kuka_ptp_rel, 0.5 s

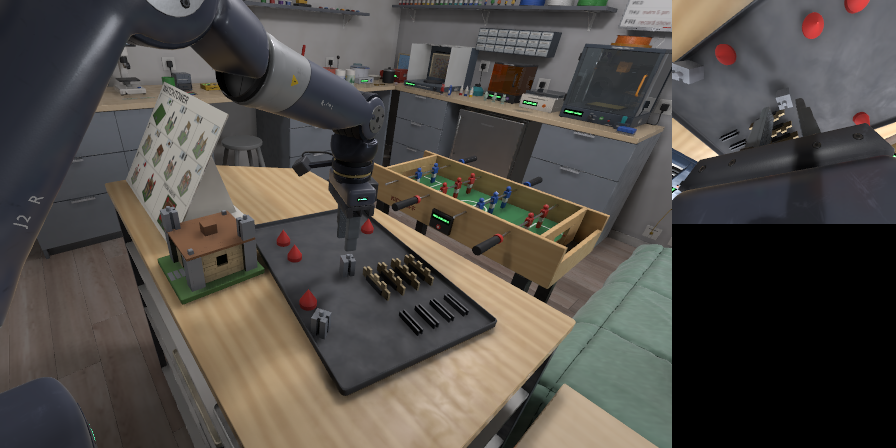R joints -14 50 60 0 69 35, 611 136 87, 0 0 -100, 37 93 0, 35. Torso joints 444. Base. Camera 238 -267 429, 56 66 -50, 78 -62 6

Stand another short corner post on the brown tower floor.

PTP_REL {A1 0.55, A2 1.82, A3 -0.87, A4 0.18, A5 -0.48, A6 0.10}
